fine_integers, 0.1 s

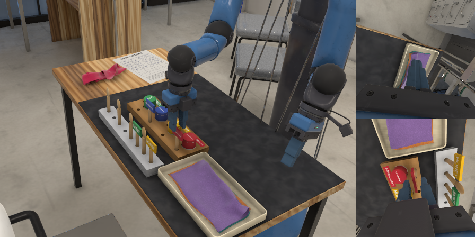R 516 44 129, 0 0 -100, 100 -4 0, 24. L 412 384 188, 40 6 -91, 90 12 41, 0. Base. Camera 1084 809 790, -50 -67 -56, -82 57 6
51641,4380,12912,-22628,-21737,-4,2428,41158,38392,18827,18637,21302,4566,0,0,0,0

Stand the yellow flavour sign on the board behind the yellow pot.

53914,4864,13482,-22625,-21736,4,2428,41172,38388,18820,18640,21305,4564,0,-9,14,3
